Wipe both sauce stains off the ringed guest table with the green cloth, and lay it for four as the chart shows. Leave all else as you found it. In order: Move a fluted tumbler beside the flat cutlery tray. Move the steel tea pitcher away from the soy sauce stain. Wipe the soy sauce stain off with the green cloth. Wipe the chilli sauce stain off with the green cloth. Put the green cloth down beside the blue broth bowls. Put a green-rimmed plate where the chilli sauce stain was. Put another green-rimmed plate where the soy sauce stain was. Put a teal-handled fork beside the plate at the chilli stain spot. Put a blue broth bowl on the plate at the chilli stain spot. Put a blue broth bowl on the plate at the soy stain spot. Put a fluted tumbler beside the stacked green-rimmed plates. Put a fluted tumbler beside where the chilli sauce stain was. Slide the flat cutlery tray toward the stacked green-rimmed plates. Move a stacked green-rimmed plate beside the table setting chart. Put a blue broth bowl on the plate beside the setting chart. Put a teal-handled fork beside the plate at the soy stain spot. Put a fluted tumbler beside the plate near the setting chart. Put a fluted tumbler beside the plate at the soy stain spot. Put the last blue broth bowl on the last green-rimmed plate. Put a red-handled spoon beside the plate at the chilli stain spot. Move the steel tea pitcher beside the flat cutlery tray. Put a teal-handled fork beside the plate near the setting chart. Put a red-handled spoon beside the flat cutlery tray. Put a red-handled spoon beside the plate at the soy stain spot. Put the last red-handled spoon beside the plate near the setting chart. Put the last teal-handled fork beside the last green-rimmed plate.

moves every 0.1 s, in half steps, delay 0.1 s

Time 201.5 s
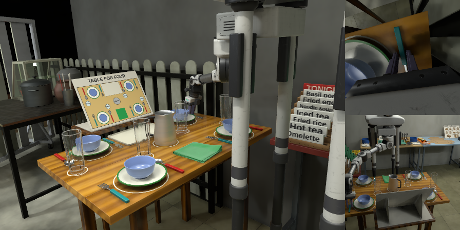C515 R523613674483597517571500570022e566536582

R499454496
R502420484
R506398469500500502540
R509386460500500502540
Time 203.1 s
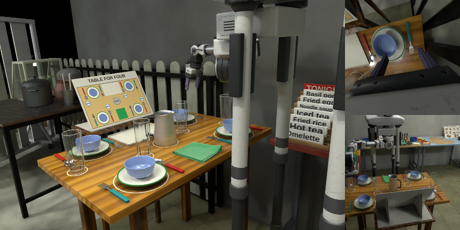C515 R525568659483597517571500571079e589510576

hold
hold
hold
hold
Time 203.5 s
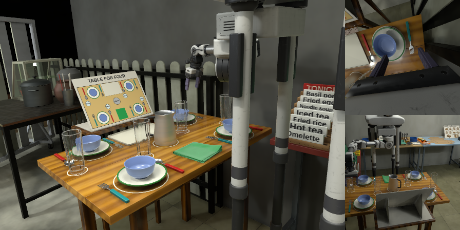C515 R525568659483597517571500571079e589510576

hold
hold
hold
hold
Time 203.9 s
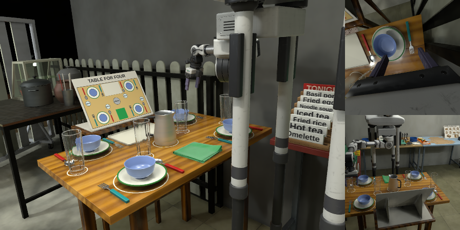C515 R525568659483597517571500571079e589510576

done
